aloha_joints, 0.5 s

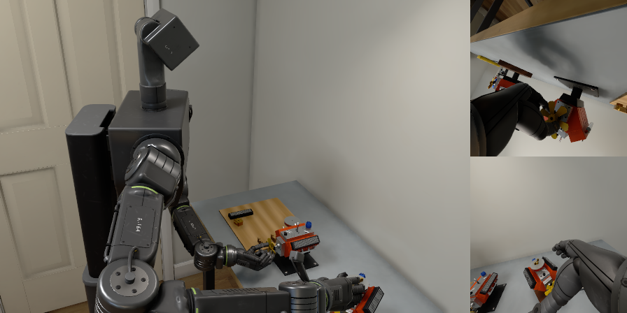R joints -38 79 25 108 134 -35 -1, 449 -328 274, 1 81 -58, 100 -1 1, 81, tips 12 -21 97, 17 101 98, 3 101 98, -11 101 96, -23 96 79. L joints -5 10 -65 92 -89 -69 -20, 371 22 80, 78 59 22, -62 66 42, 8, tips 13 -24 104, 13 -54 104, 5 -37 55, -8 -35 49, -18 -35 44. Torso joints 816. Base. Camera 206 -1035 940, 4 89 -45, 100 -4 2
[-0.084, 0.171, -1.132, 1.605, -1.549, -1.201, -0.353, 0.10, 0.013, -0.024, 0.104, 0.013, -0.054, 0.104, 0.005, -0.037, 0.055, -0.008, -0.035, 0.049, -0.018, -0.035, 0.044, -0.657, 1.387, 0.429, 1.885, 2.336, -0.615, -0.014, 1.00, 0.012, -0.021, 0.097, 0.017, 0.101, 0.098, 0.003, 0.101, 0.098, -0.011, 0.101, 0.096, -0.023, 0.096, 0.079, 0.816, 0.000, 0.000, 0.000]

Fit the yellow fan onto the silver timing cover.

[-0.069, 0.173, -1.119, 1.597, -1.538, -1.189, -0.348, 0.00, 0.014, -0.027, 0.103, 0.013, -0.051, 0.104, 0.005, -0.037, 0.055, -0.008, -0.035, 0.049, -0.018, -0.035, 0.044, -0.657, 1.387, 0.429, 1.885, 2.336, -0.615, -0.013, 1.00, 0.012, -0.021, 0.098, 0.017, 0.100, 0.098, 0.003, 0.100, 0.099, -0.011, 0.101, 0.095, -0.024, 0.098, 0.078, 0.816, 0.000, 0.000, 0.000]
